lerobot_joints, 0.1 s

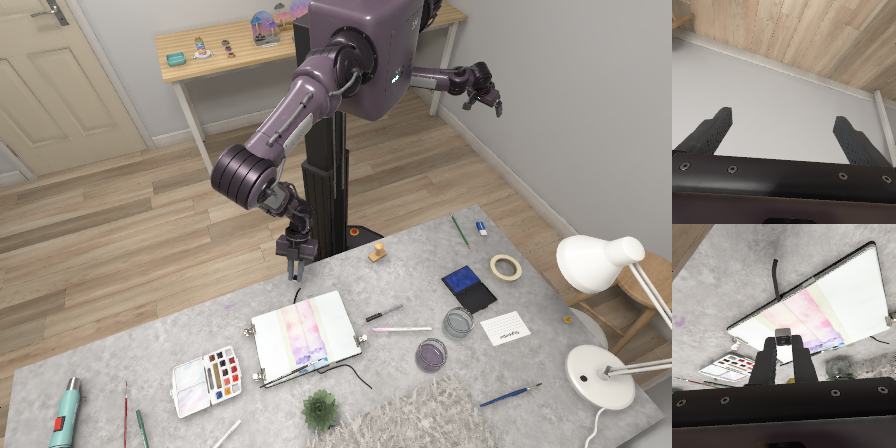R joints 19 84 -126 118 44 -57 134, 69 -448 876, 17 -47 -87, 94 35 0, 16. L joints -31 7 25 121 25 -69 31, 305 517 979, 23 52 -82, -94 34 -4, 110. Torso joints 901. Base. Camera 447 -803 1776, -33 51 -79, 85 53 -1
{"right_j1.pos": 19.3, "right_j2.pos": 83.9, "right_j3.pos": -125.8, "right_j4.pos": 118.2, "right_j5.pos": 44.5, "right_j6.pos": -57.1, "right_j7.pos": 134.4, "right_grip.pos": 14, "left_j1.pos": -31.4, "left_j2.pos": 6.8, "left_j3.pos": 24.7, "left_j4.pos": 120.6, "left_j5.pos": 25.0, "left_j6.pos": -69.2, "left_j7.pos": 30.7, "left_grip.pos": 100, "t1.pos": 900.5, "forward.pos": 0.0, "left.pos": 0.0, "turn_left.pos": 0.0}

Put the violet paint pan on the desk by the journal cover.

{"right_j1.pos": 15.6, "right_j2.pos": 84.1, "right_j3.pos": -127.4, "right_j4.pos": 112.4, "right_j5.pos": 45.2, "right_j6.pos": -51.5, "right_j7.pos": 139.6, "right_grip.pos": 10, "left_j1.pos": -31.4, "left_j2.pos": 6.9, "left_j3.pos": 24.7, "left_j4.pos": 120.6, "left_j5.pos": 25.1, "left_j6.pos": -69.3, "left_j7.pos": 30.7, "left_grip.pos": 100, "t1.pos": 900.4, "forward.pos": 0.1, "left.pos": 0.1, "turn_left.pos": 0.0}
